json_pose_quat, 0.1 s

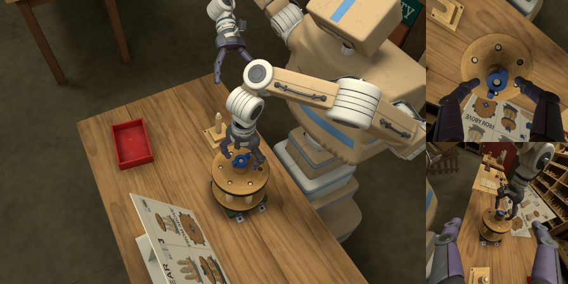R 336 -85 331, 21 90 -38, 95 -9 31, 126, tips 0 -74 146, 0 74 147. L 423 90 203, -1 0 -100, -57 82 0, 64, tips 0 41 146, 0 -40 147. Base. Camera 719 543 1044, -25 -53 -81, -89 45 -2
{"right": {"position": [0.336, -0.085, 0.331], "rotation": [0.265, -0.553, -0.621, -0.488], "gripper": 0.126, "thumb": [0.000, -0.074, 0.146], "index": [0.000, 0.074, 0.147]}, "left": {"position": [0.423, 0.090, 0.203], "rotation": [0.003, 0.302, -0.953, -0.001], "gripper": 0.064, "thumb": [0.000, 0.041, 0.146], "index": [0.000, -0.040, 0.147]}, "base": [0.000, 0.000, 0.000]}

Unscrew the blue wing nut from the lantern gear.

{"right": {"rotation": [0.264, -0.553, -0.621, -0.488]}, "left": {"position": [0.423, 0.090, 0.202], "rotation": [0.003, 0.301, -0.954, -0.001], "gripper": 0.067, "thumb": [0.000, 0.042, 0.146], "index": [0.000, -0.042, 0.147]}}
